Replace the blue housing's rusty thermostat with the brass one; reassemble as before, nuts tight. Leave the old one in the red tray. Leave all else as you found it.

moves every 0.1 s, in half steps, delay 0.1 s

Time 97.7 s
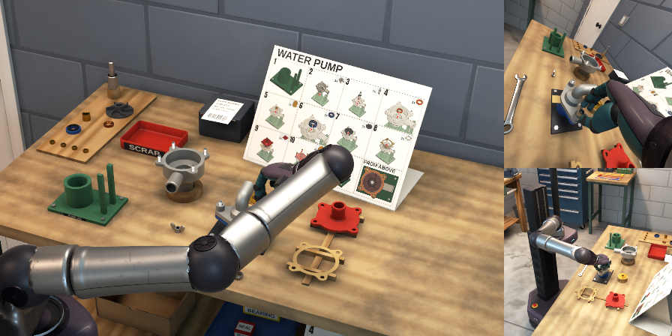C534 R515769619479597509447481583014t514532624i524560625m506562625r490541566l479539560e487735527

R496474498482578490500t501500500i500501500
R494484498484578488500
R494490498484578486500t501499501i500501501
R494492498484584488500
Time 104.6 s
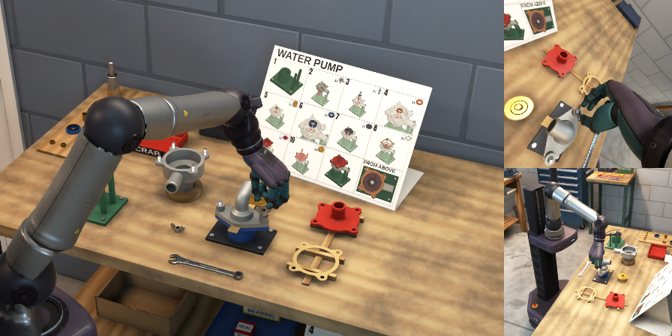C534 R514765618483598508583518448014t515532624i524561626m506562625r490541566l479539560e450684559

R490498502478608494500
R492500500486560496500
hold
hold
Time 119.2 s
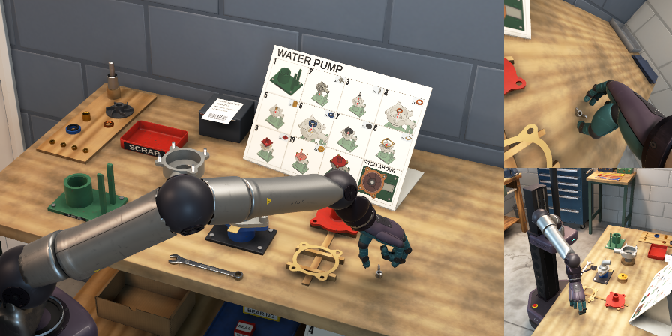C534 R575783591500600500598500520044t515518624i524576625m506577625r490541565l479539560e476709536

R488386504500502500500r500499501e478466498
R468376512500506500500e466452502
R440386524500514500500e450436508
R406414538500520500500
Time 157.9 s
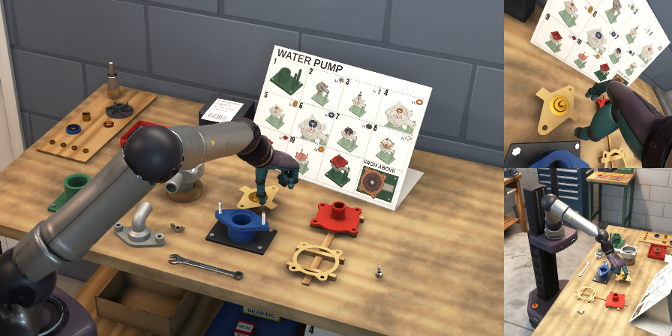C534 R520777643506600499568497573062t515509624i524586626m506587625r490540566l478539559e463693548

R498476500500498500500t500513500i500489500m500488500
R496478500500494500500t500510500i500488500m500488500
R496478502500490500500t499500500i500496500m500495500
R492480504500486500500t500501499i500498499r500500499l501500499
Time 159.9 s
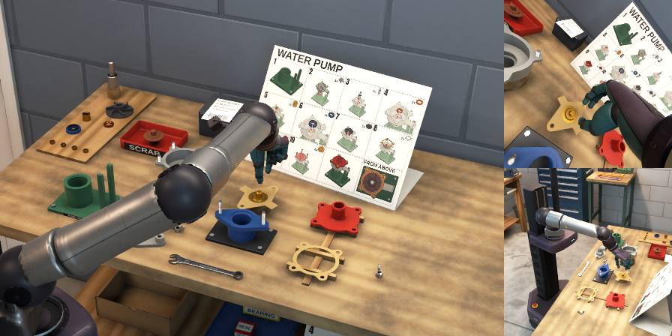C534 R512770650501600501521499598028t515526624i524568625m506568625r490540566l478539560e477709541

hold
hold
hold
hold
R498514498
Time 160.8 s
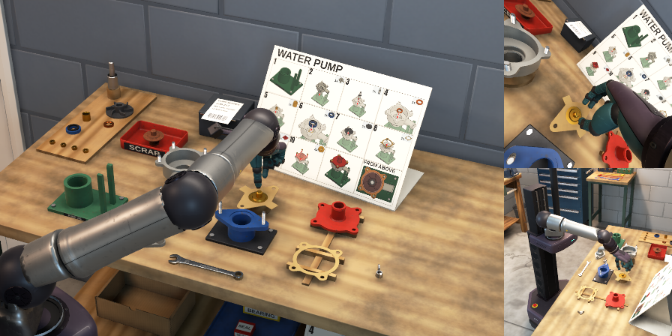C534 R511776651500600500516500599028t515526624i524568625m506568625r490540566l478539560e479712541

R498546498
R498540498
R498530498
R498518500
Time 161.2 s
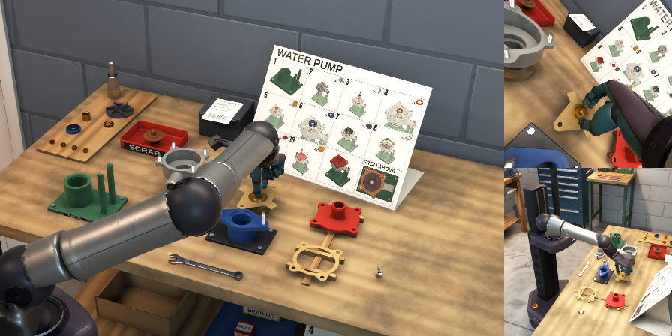C534 R511783651500600500516500599028t515526624i524568625m506568625r490540566l478539560e480715541

hold
hold
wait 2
Rt500505500i500495500m500495500
hold
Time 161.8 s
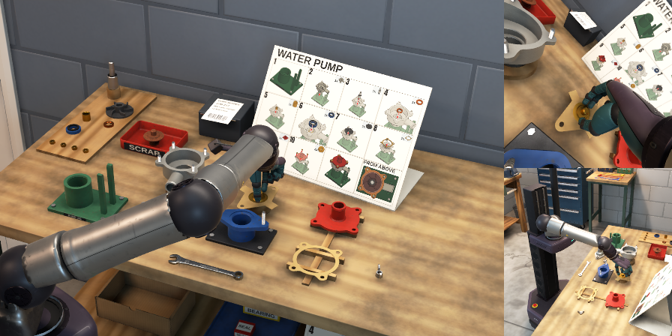C534 R511784651500600501516499599027t515526624i524568625m506568625r490540566l478539560e480716541

Ri500494500m500495500
Rt500504500i500494500m500495500
Rt500504500i500494500m500495500
Rt500504500i500494500m500494500
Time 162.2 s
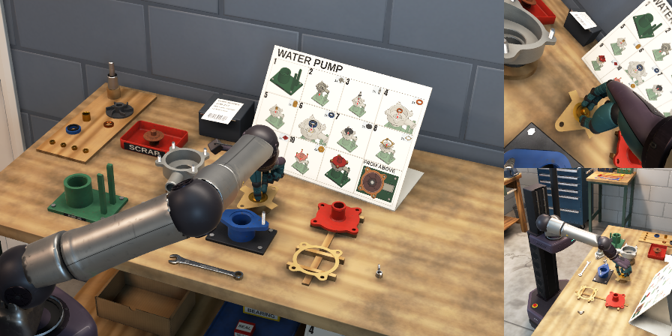C534 R511784651500600501516499599014t515532624i524560626m506561626r490540566l478539560e480716541

Rt500504500i500494500m500494500
Rt500499500i500493500m500494500
Rt500504499i499498499m500499499l500500499
Rt501510497i499498498m500498498r500500498l501500498
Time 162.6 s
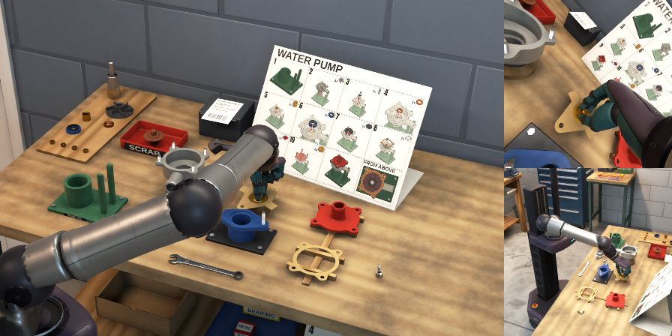C534 R511784651500600501516499599008t515532625i525555627m506556626r490540566l478539560e480716541

Rt501515495i499497497m500497497r500500497l501500497
Rt501512496i499495498r500500497
R498494498t501511497i498493498m499494497r500500497l501500497
R498488498m499493497r500500497
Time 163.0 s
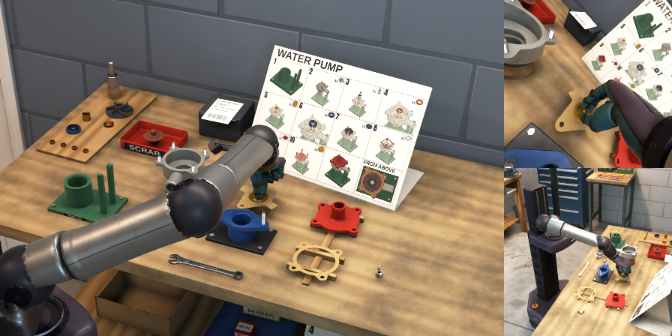C534 R511784651500600501516499599006t515535624i524556626m506558625r490540563l479539557e480716541

R500478498r500500497l500500498
R500470500m500494498r500500497l500500498
R498464500
R498460500m500495498r500501498l500501498
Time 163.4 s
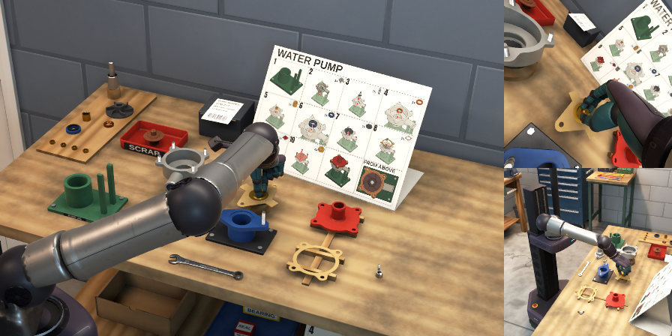C534 R512781651500600500516499599006t515535624i524556626m506556625r490540559l479539554e480714541

R498454498
R498446498
R496440490498510500500r500501498l500501499
R492438480498524500500e468450488
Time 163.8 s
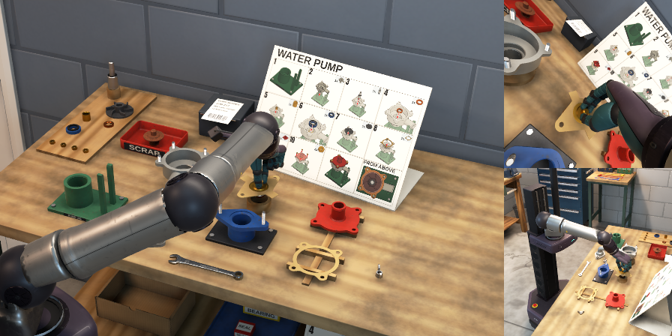C534 R511774651500600501517499599006t515535624i524556626m506557626r490541558l479540552e478711541

R488446468500538500500e454432480
R484462458500546500500r499502499l500501499
R484478454500552500500
R484490452500554500500
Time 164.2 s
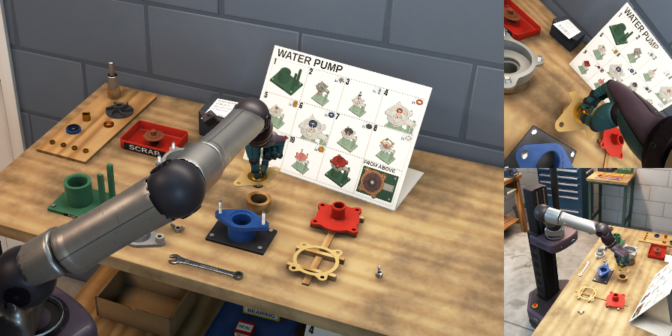C534 R510766646500600500536500593006t515535624i524556626m506557626r490542556l478542551e469699537

R484496452500556500500
R482498452500556500500
R482498452500556500500
R482498452500554500500
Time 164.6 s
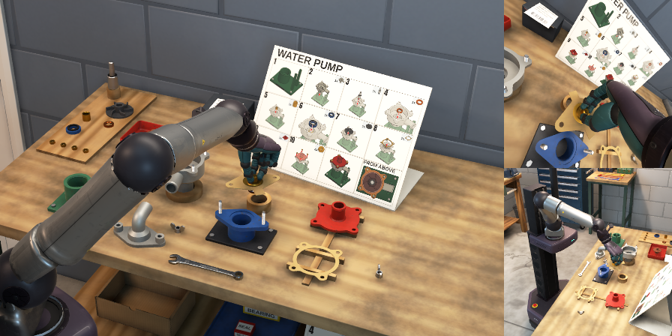C534 R507765639500600500563500578006t515535624i524556626m506557626r490543556l478542551e455685539

R484498452500556500500e422448522
R484498452500556500500
R484498454500554500500
R484498456500552500500
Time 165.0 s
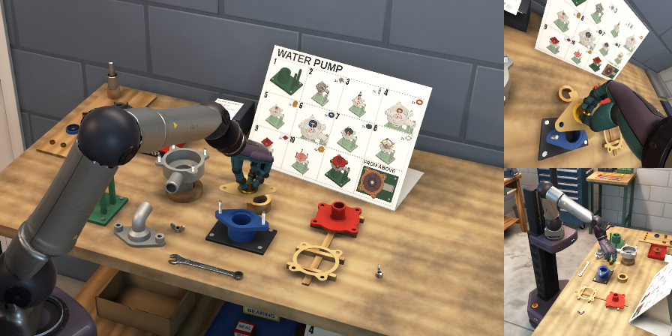C534 R504766631500600500584500555006t515535624i524556626m506557626r490543556l478542551e443677542

R486500460500546500500
R488502464500540500500
R490506472498530500500
R494512480498520500500
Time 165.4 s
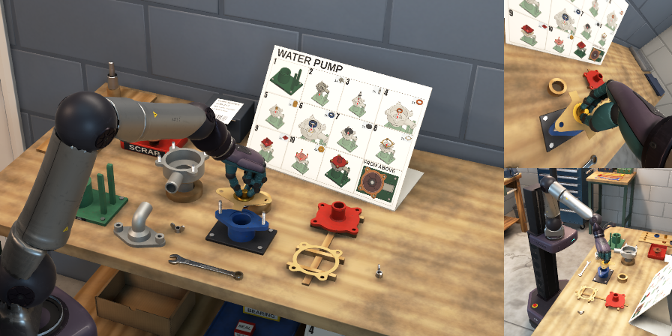C534 R502766625500600500595500532006t515535624i524556626m506557626r490543556l478542551e436674545

R496512488498512500500
R498508494
hold
R498500498
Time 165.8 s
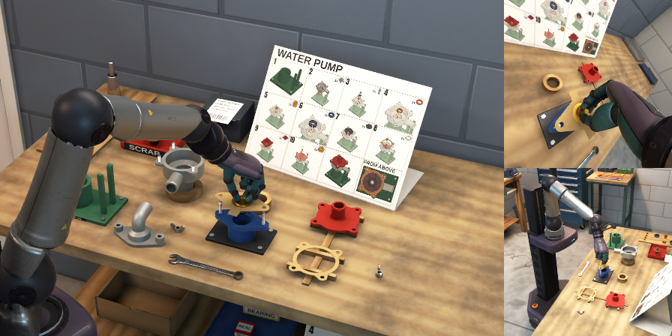C534 R502768623500600499597500525006t515535624i524556626m506557626r490543556l478542551e436674546

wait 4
R500500496
hold
hold
R500498498
hold
hold
R498502500502498500500
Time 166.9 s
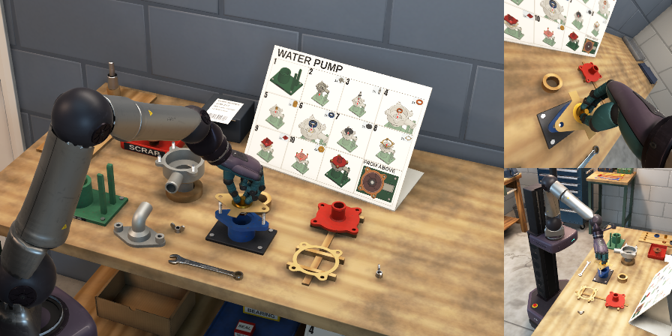C534 R502768623500600499597500525006t515535624i524556626m506557626r490543556l478542551e436674546

R498506500
R498510500
R500508500500498500500
R500508500
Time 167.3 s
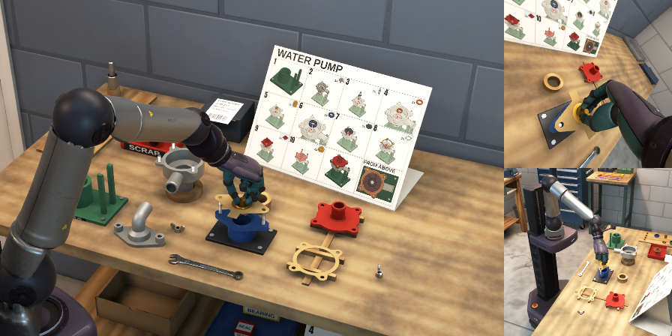C534 R502769623500600500596500526006t515535624i524556626m506557626r490543556l478542551e436675547

R500506498
R500506498
R498508498
R498510498
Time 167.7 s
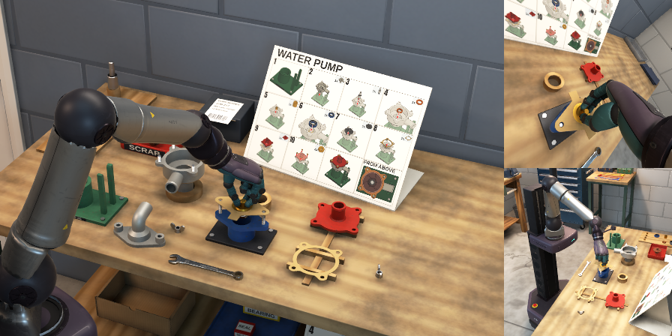C534 R502771623500600500596500527006t515535624i524556626m506557626r490543556l478542551e437675547

R498512498
hold
hold
hold
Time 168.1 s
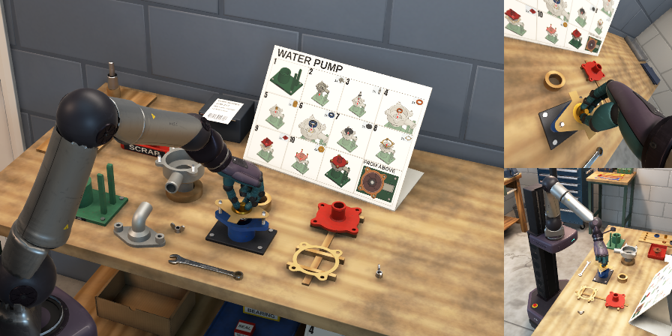C534 R502772623500600500596500527006t515535624i524556626m506557626r490543556l478542551e437675547

hold
R498510498498500506500
R496522498498500512500e532514496
R496528498498500514500e534516498
R498526498
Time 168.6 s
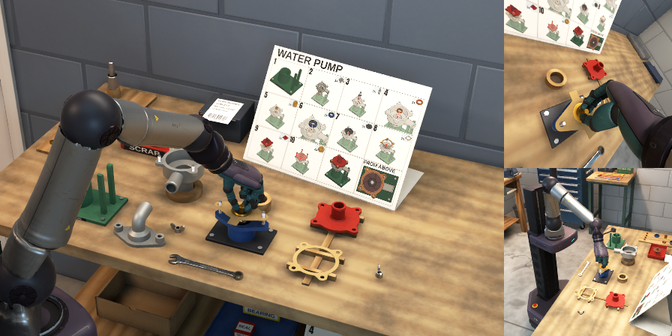C534 R501775623495600499596505527006t515535624i524556626m506557626r490543556l478542551e441677547

R498520498
R498516498
R502510500
R508504500
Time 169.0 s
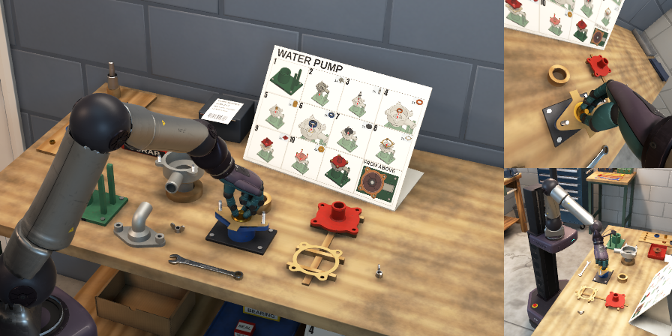C534 R501778623493600498596507527006t515535624i524556626m506556625r490543556l478542551e443678548

R510500500500500496500
R508502500502500494500
R502502502502500490500t500512496m500496498
R498502502504500488500
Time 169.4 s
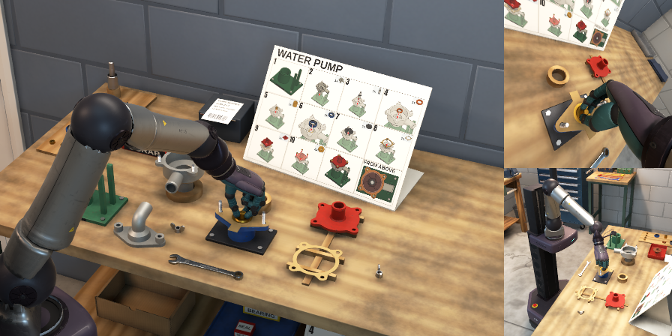C534 R502779624496600499596505527007t516533625i524555626m506555625r490543556l478542551e443678549

R496500502
R496500500502500494500
R500500494
R502500490
